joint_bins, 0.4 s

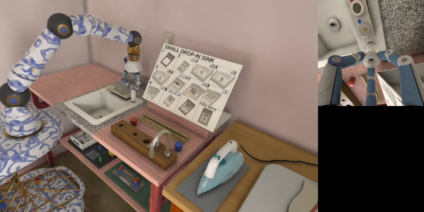R joints 25 33 9 76 -5 71 30, 558 -177 828, -1 1 -100, 69 -72 -1, 30, tips 0 -22 146, 21 12 146, -19 11 145. Torso joints 329. Base. Camera -181 -942 1340, 68 53 -51, 65 -76 6

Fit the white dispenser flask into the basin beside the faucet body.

128 130 128 131 129 124 128 27 128 128 128 128 128 128 128 128 128 128 128 128 128
